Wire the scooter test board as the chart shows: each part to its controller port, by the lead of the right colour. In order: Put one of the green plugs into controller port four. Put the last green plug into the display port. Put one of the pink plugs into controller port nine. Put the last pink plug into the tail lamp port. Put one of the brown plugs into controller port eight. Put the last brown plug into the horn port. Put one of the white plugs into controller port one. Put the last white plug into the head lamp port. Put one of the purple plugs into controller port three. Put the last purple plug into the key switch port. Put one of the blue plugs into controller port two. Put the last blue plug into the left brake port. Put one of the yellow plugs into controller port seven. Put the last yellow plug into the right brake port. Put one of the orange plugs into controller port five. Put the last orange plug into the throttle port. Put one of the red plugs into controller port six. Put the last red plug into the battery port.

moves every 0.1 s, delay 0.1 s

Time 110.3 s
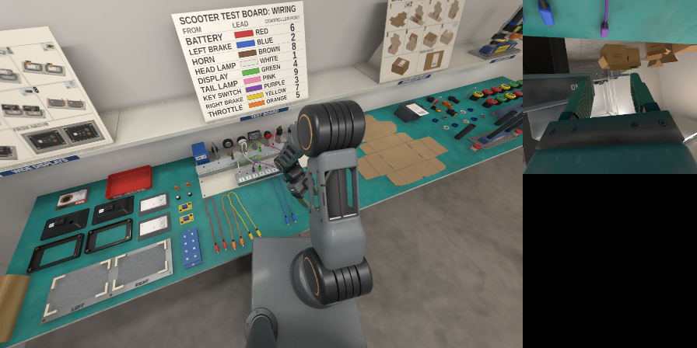C555 R551660330556564448568500573060e530553316 E500555

R508515489498510498500
R508522489498512498500
R506526490497513498500
R504526493497513498500
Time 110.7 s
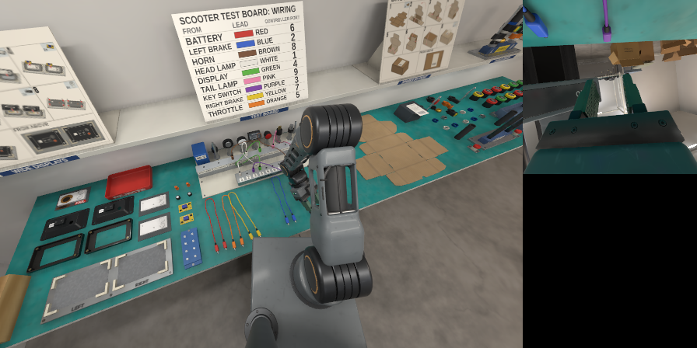C555 R554667326549561438579500562040e533558322 E500555

R501522497498510498500
R500515498499507499500
R500510499499504500500
hold
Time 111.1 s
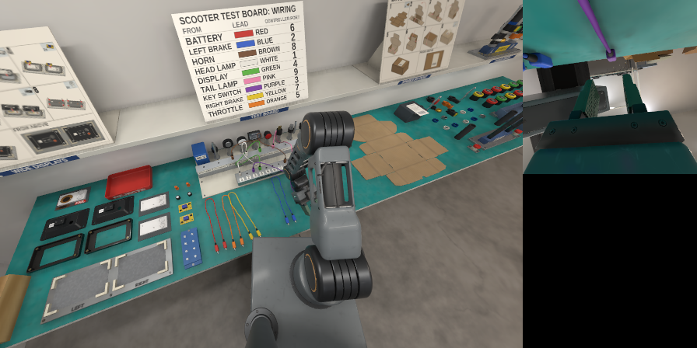C555 R554675324541558430586500551040e535567329 E500555

hold
hold
R500500500
R500501501500500500485
R504506502500498499500
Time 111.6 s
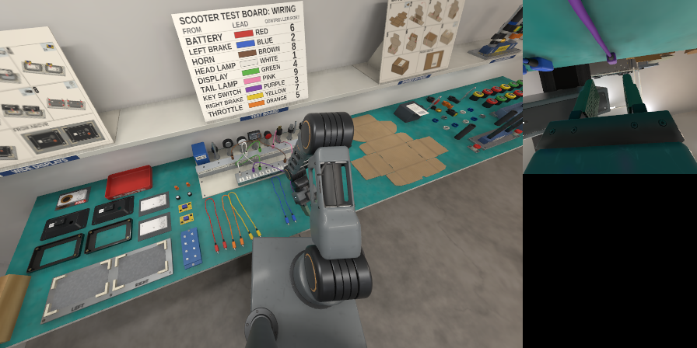C555 R554676324541558429586500550040e536568330 E500555

R507511504500495499500
R506515503
R502516502500498500500
R501514500
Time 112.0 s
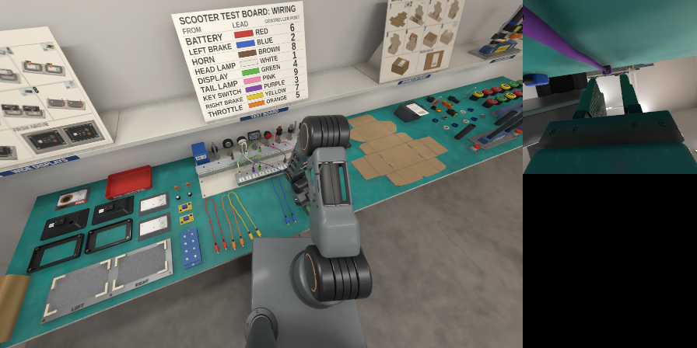C555 R556681326544557431584500554028e536571332 E500555

R500510500
R500505500
hold
R500502500501500500475
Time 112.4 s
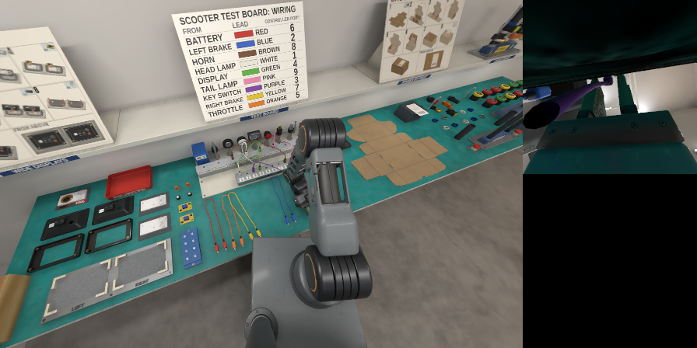C555 R556684326545557431584500554025e536575334 E500555

hold
hold
hold
hold
R502502501500500500500
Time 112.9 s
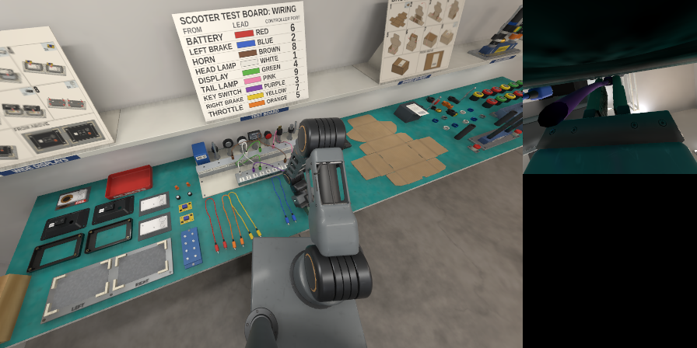C555 R556683326545557431584500554012e536575334 E500555

hold
hold
hold
R502499501502500501500
R501494501504500502500
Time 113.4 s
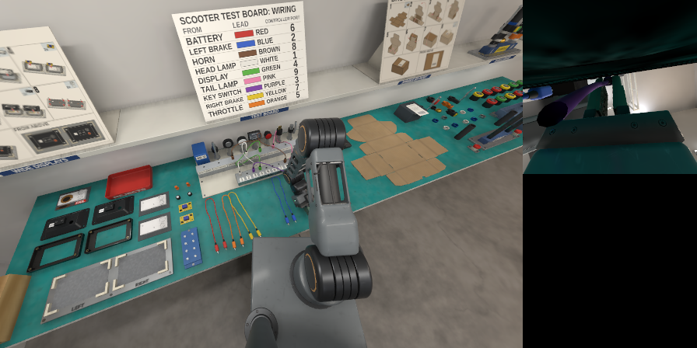C555 R556683326544557431584500554012e536575334 E500555

R500485502506500504500
R498477504509500506500
R497468511513501508500
R496462519516502510500
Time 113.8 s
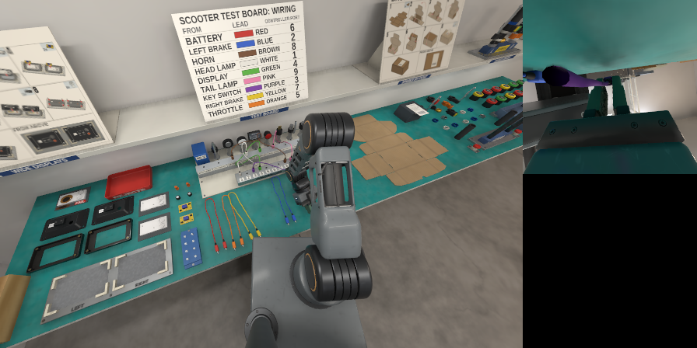C555 R556678327541565436584500554012e537566329 E500555

R493458529518502512500
R491456538520501513500
R489455545522501514500
R488456548523502514500
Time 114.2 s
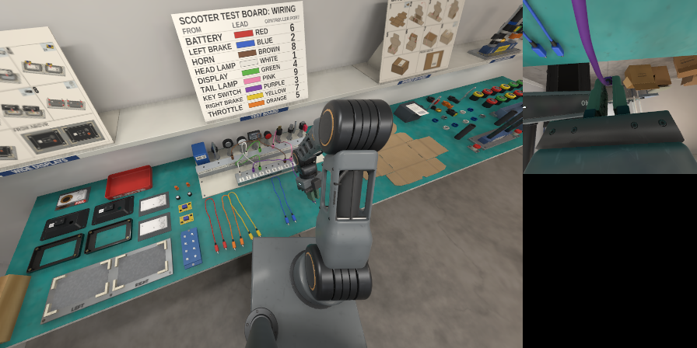C555 R553661338528585455585500552012e540549313 E500555

R487464552523502514500
R487473557523501514500
R486486563523501514500
R485495566524502514500
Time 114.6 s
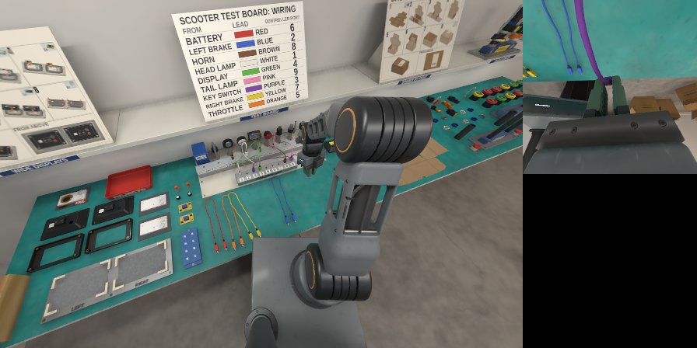C555 R548646360509599486586500550012e541542302 E500555

R484503568524502514500
R484506570524501514500
R484508569523501513500
R485509565522502512500
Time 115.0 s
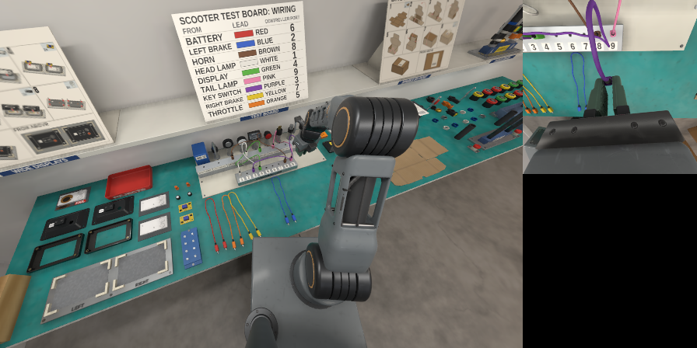C555 R542645388489598519587500549012e543547310 E500555

R486513556519502510500
R489517545515501508500
R491523534511500506500
R492526524507500504500
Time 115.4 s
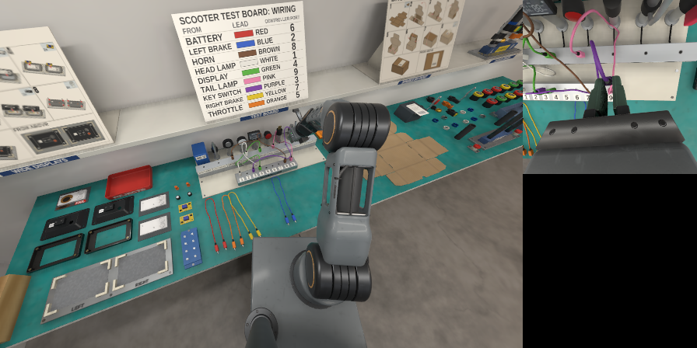C555 R536650411477587544588500547012e544557321 E500555

R493526517
R494523512502500501500
R496518507
R498511504
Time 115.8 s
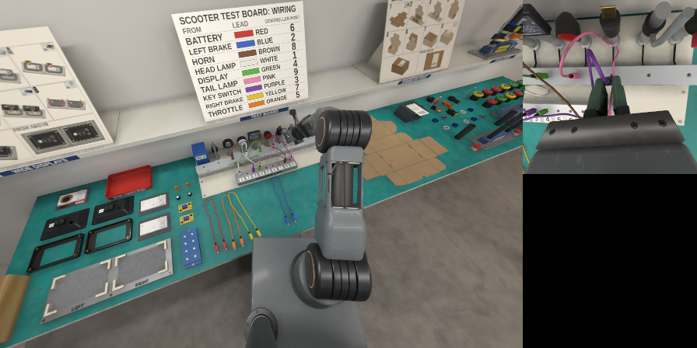C555 R534659420474583550588500547012e543566328 E500555

R499505502
hold
R500501500
hold
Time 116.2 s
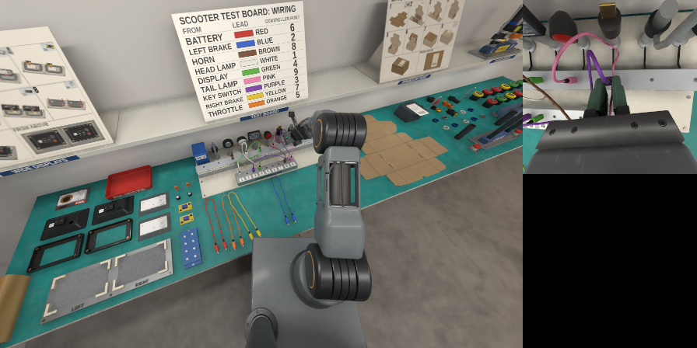C555 R533662421473582550588500547012e543568330 E500555

hold
hold
hold
R498498499
R495496497501500500500
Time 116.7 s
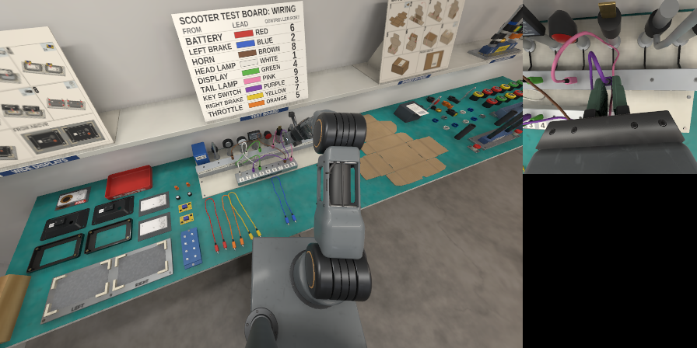C555 R533662421473582550588500547012e543568330 E500555

R489496495
R486499494
R488506496
R496511499
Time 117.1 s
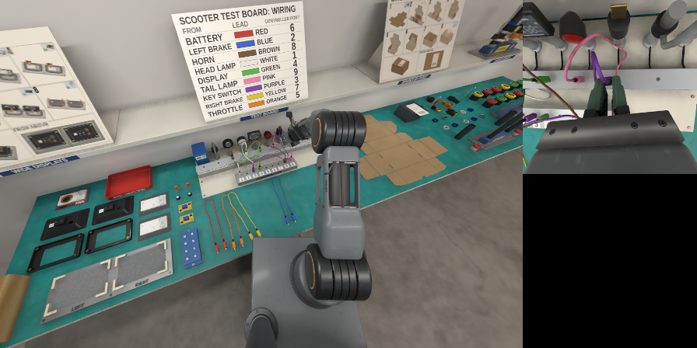C555 R529661419474582551588500547012e541566329 E500555

R506511502
R513508504
R514503505
R511502504
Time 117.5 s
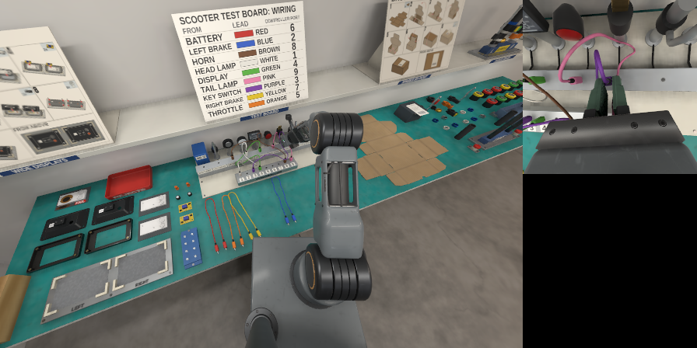C555 R531665420473582551588500547012e542569330 E500555

R506500502
hold
hold
hold
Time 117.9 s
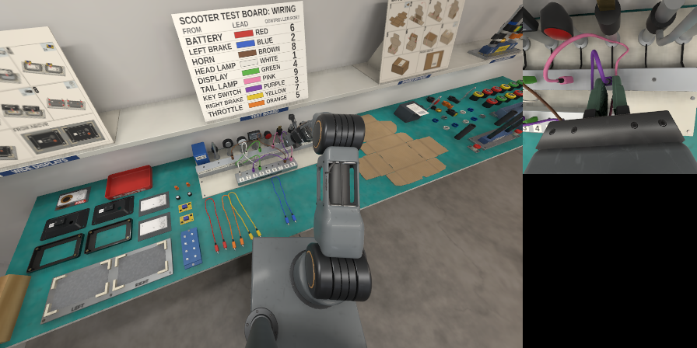C555 R534665421473582551588500547012e543570331 E500555

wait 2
R500500501
R500502501
R500504500
R500508500
R500512500499501500500
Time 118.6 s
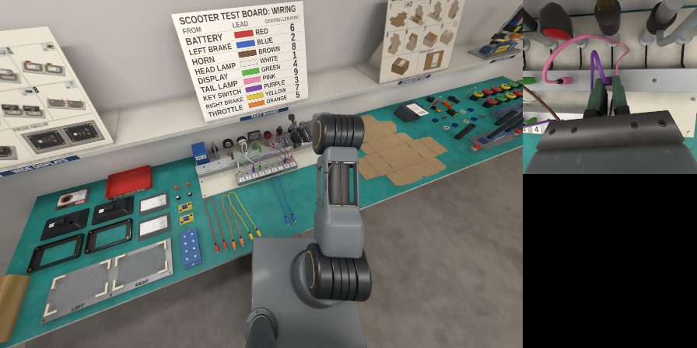C555 R534666421473582551588500547012e543570331 E500555

R500515500
R500517500499500500500
hold
hold
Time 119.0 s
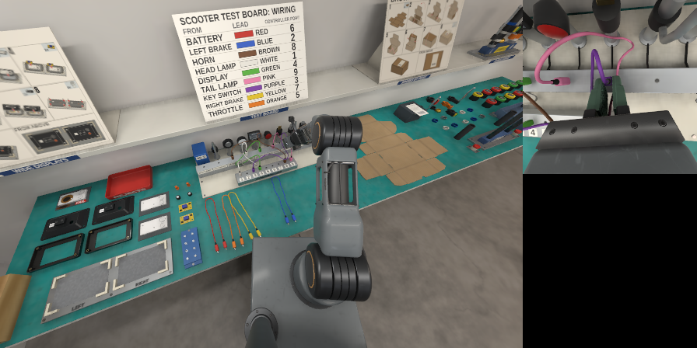C555 R534668422473581552588500547012e544572333 E500555

R500506500
R500500500
R500499499
hold
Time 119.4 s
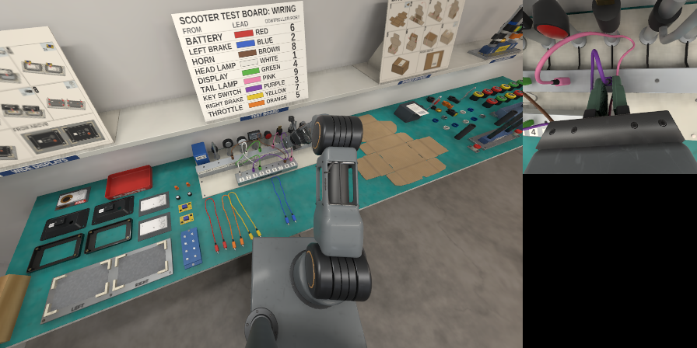C555 R534668421473582551589500546012e544572332 E500555

hold
R500499500500500500510
hold
hold
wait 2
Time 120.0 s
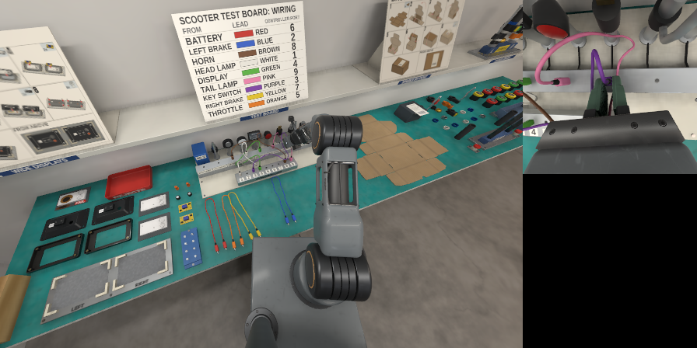C555 R533668421473582551589500546015e543572332 E500555

hold
R501500499
R501497498499500500500
R502493496498500499503
R504486493497501498500
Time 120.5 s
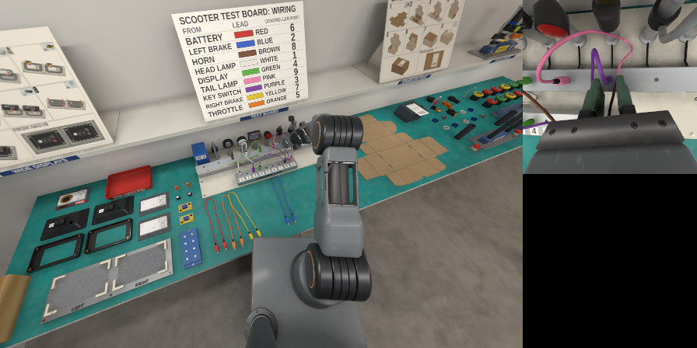C555 R534668421473582551589500546022e544571332 E500555

R506480488495501497500
R507474478491501496500
R508473468487502494515
R507475456483503491500
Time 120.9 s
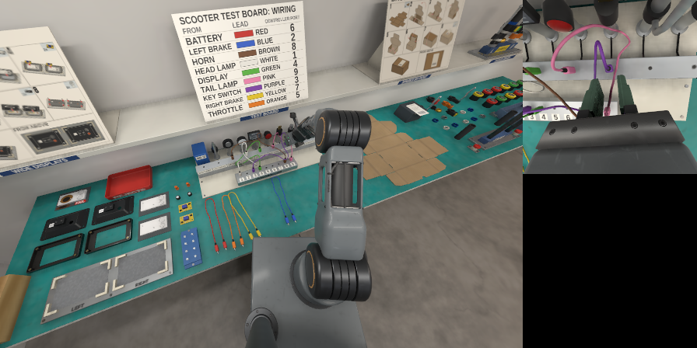C555 R536660415477587544589500546025e543564327 E500555

R506481446479504489500
R502490438476504488500
R498498433475504488500
R493506431474504489500
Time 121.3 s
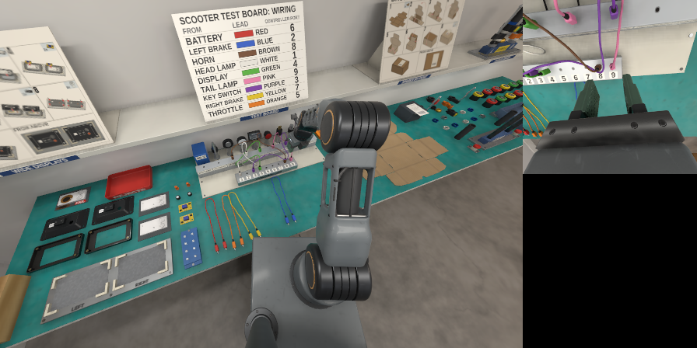C555 R538652394491598520591500541040e541552317 E500555

R490511430473504489500
R489514430473504489500
R489514430473504490500
R488514430473504491500
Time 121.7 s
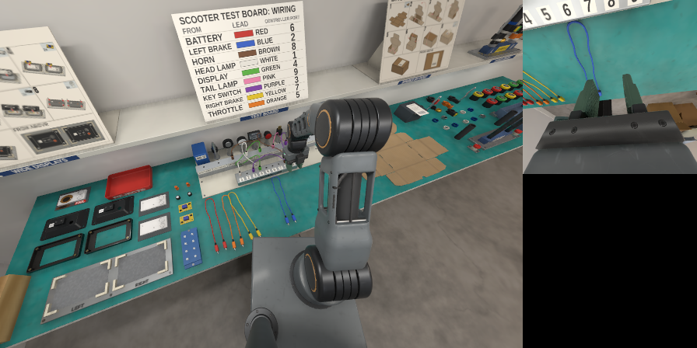C555 R534655366507598484593499536040e536549312 E500555

R488514431473504491500
R489515437474504491500
R490518444475504492500
R491523454477503494500
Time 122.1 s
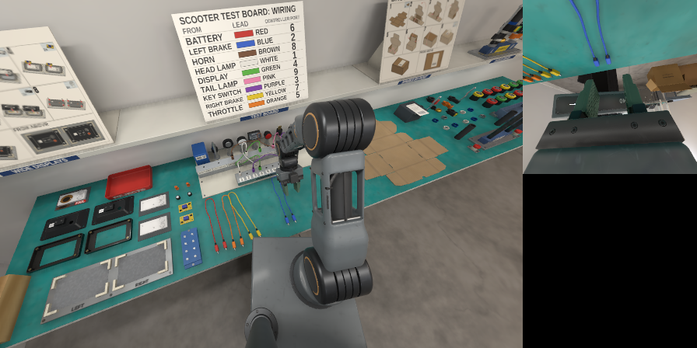C555 R530661338517584449595499531040e531551314 E500555

R493526464480503495500
R495525474484503496500
R497522482487502497500
R498517488491501498500
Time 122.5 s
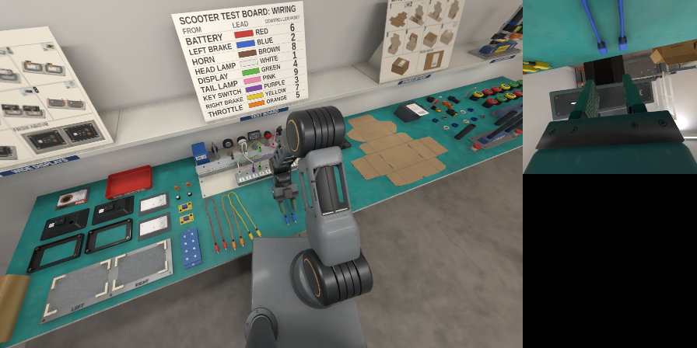C555 R527671323521565427596500527040e525562324 E500555

R499511493494501498500
R499505496
hold
R500500500
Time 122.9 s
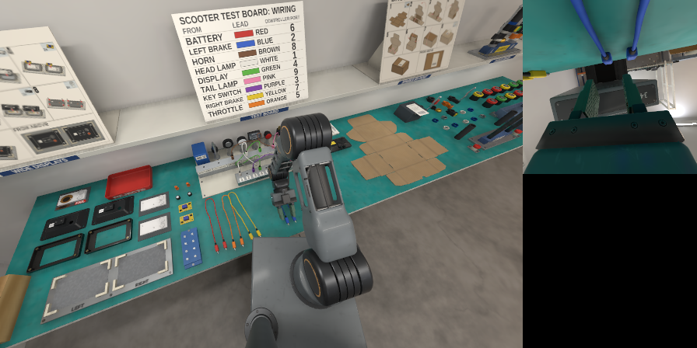C555 R526676319521557420597499525040e524569328 E500555

hold
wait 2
R501501502500500501485
R502503503
R503506504
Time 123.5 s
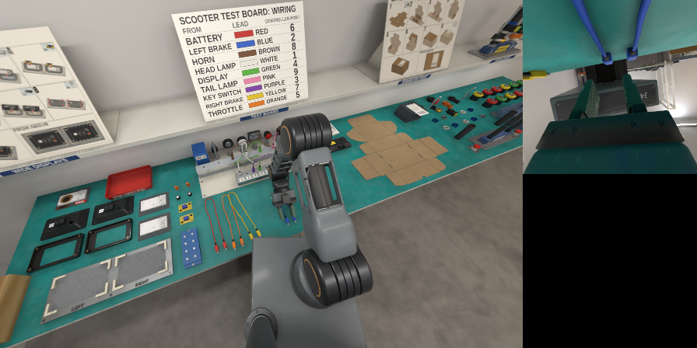C555 R526676319521557421597500525040e524569328 E500555

R502510503500499500500
R501513502
R500515501
R500513500
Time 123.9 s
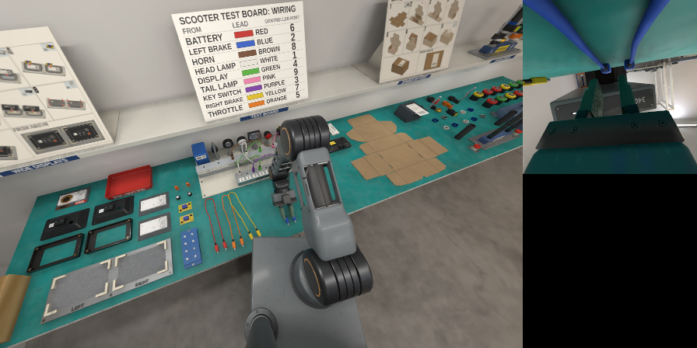C555 R527680321521557421597500526025e524572330 E500555

R500510499
R500505500
hold
R500502500501500500475
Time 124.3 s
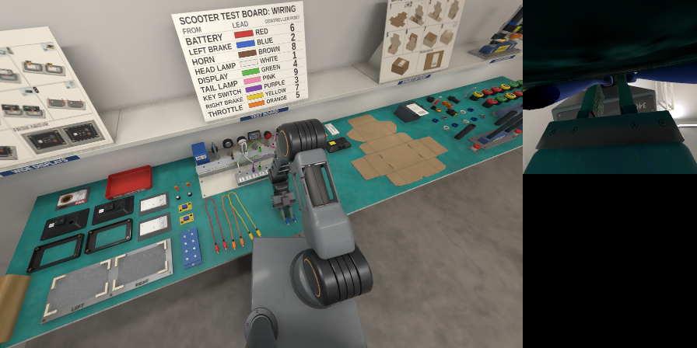C555 R527684321521557421597500526025e523576332 E500555

hold
hold
hold
hold
hold
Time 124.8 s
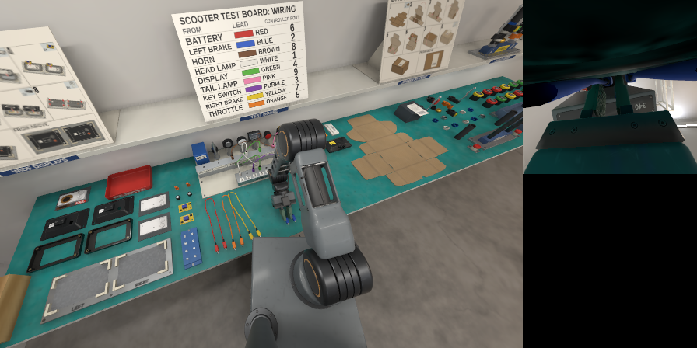C555 R527683321521557421597500526014e523575332 E500555

hold
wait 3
R500497500
R500492500501500501500
R497484501504501501500
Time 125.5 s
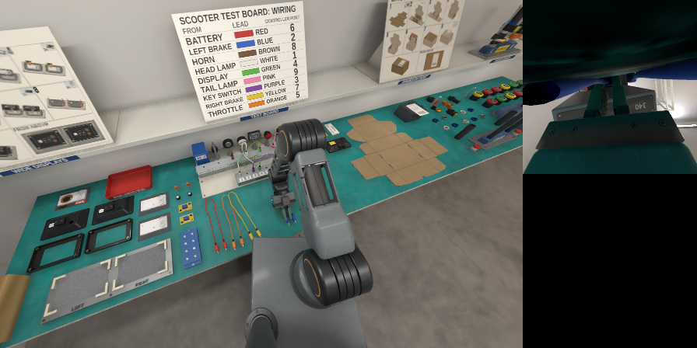C555 R527683321521558421597500526012e523575332 E500555

R493479503508502502500
R488477507514503504500
R485479509519504505500
R483482511523506505500
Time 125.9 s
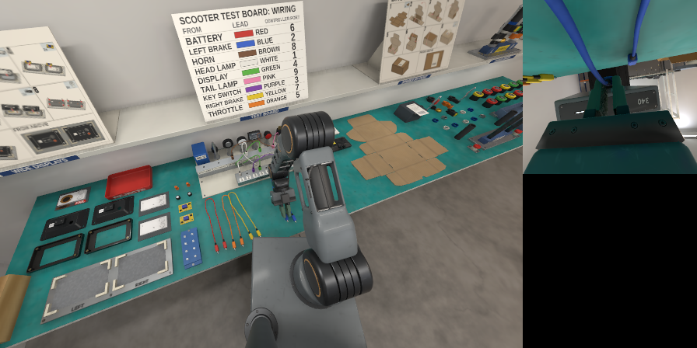C555 R524676322518567428597500524012e524564325 E500555

R482486513525507505500
R481490516526507505500
R479493518526506504500
R476495521526505504500
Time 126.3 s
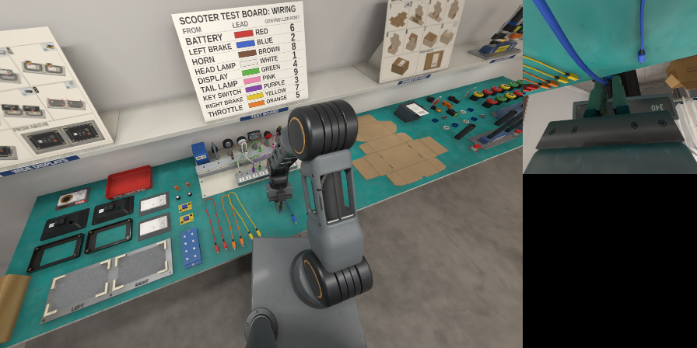C555 R517670327507589454599500515012e525551312 E500555

R474496525527503503500
R472495531527502503500
R470493536527501503500
R470487542527501503500
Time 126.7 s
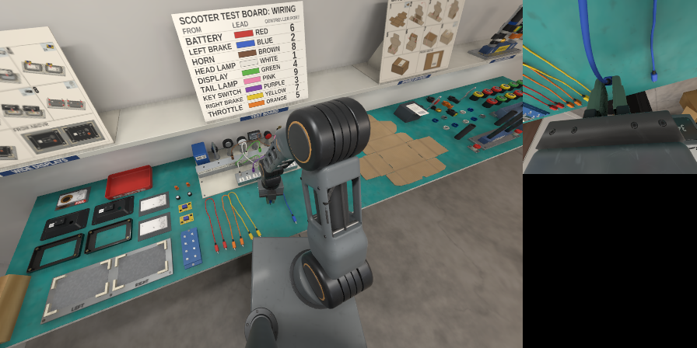C555 R507668338502600491600499510012e523545303 E500555

R471483546526500503500
R473481547523499503500
R476482545521499502500
R481487536518498501500
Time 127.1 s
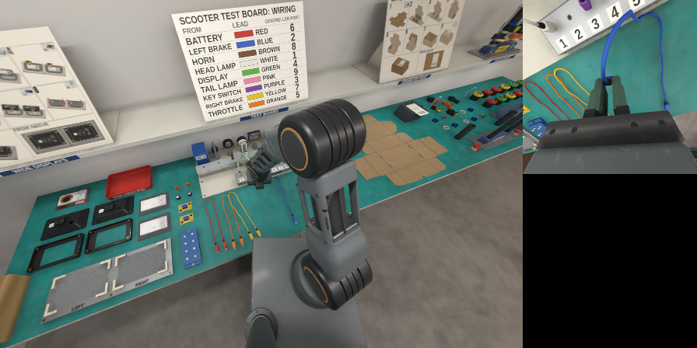C555 R495662356498596527600500509012e519544300 E500555

R486492526514497501500
R490498517511497501500
R492501512509496501500
R493504507508496501500
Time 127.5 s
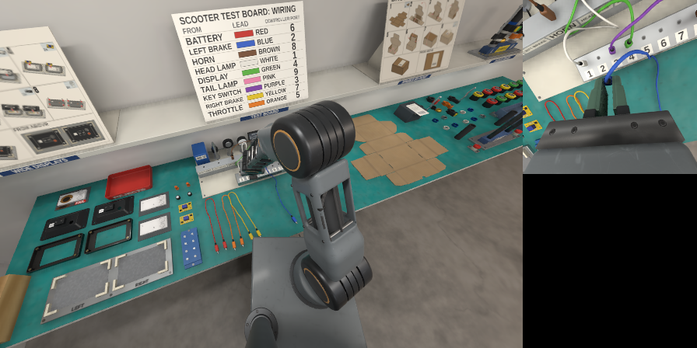C555 R488658368494589546599500513012e517546302 E500555

R492506505507496501500
R491509506506496501500
R491513509505497501500
R492516513503498501500
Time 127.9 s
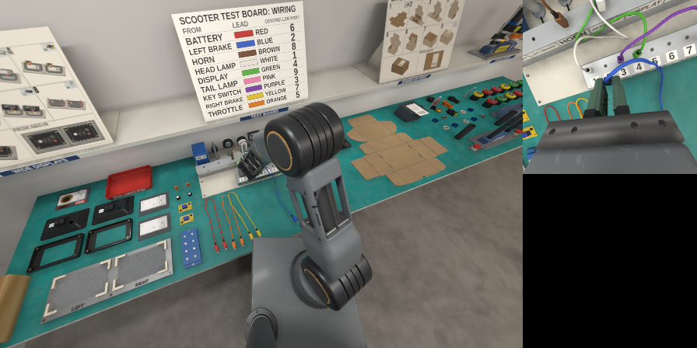C555 R485661370491584554598499519012e514548304 E500555

R493517515502499501500
R495514514
R496509509
R498504504
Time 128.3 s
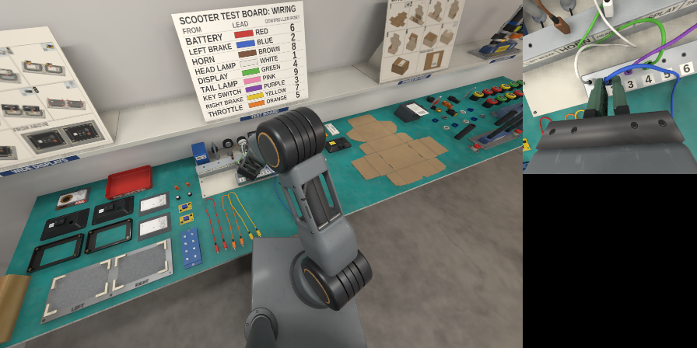C555 R482668376489582556598499520012e511554310 E500555

hold
hold
hold
hold
R501505499
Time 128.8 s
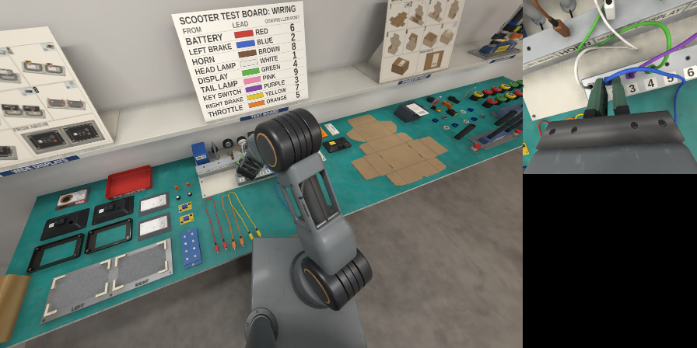C555 R481669377489582556598500520012e510555311 E500555

R501509499500499500500
R500511499
R500509500
R500511500
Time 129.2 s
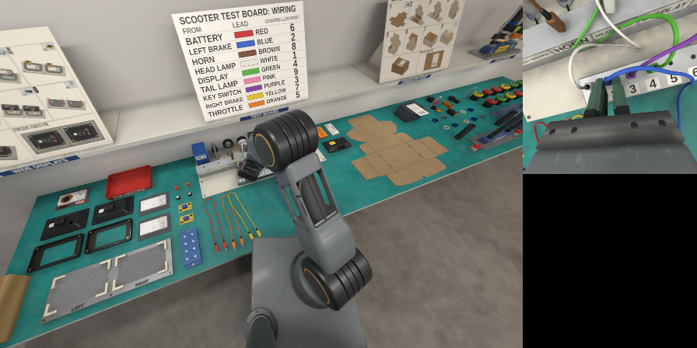C555 R481672376488582556598499521012e509557313 E500555

R501513500
R500515500
R500517500
hold
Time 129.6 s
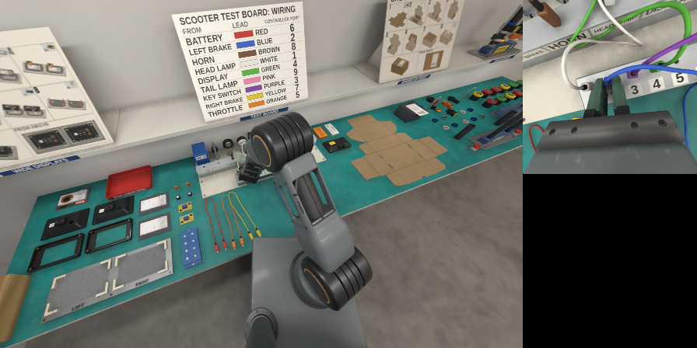C555 R481675377488581558598500521012e508560315 E500555

hold
R501506500
R501501500
R501500500
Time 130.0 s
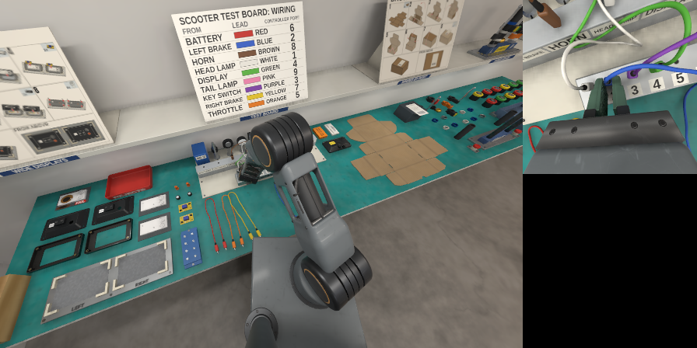C555 R481675376488581558598500521012e508560315 E500555

hold
hold
R501500500499500500510
hold
hold
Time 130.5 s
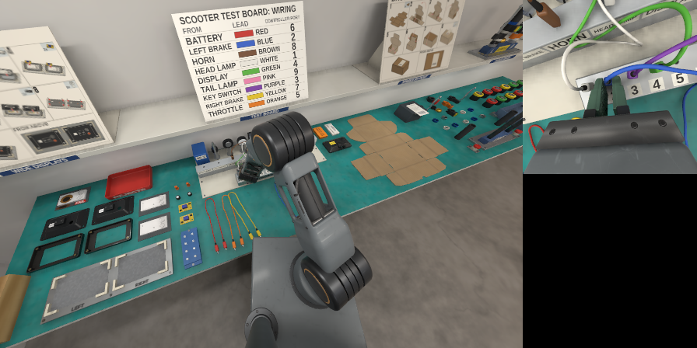C555 R481675376488582556598500521012e509559314 E500555

R500500500
R500499500500501500500
R500497498500502500500
R501493496500503500503
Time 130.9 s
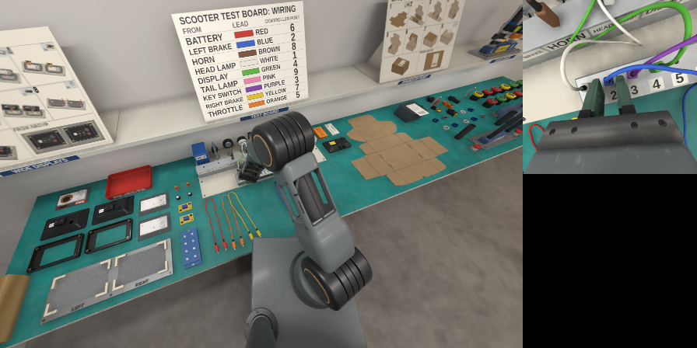C555 R482675376488582556598500521022e509559314 E500555

R502486493500506500500
R504480490499510500500
R507475487498514500500
R510474484497518500515
